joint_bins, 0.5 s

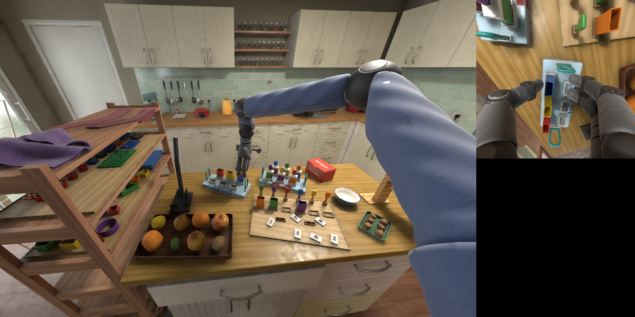R joints 113 21 -120 83 -70 25 -3, 882 -112 134, -2 3 -100, -90 43 3, 44, tips 0 -34 177, 15 33 178, -15 33 178. Torso joints 700. Base. Head -5 30. Camera 149 -11 641, 86 -8 -50, -9 -100 0

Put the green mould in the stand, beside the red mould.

144 166 124 192 127 109 125 74 128 128 128 128 128 128 128 128 128 128 128 128 128 128 128
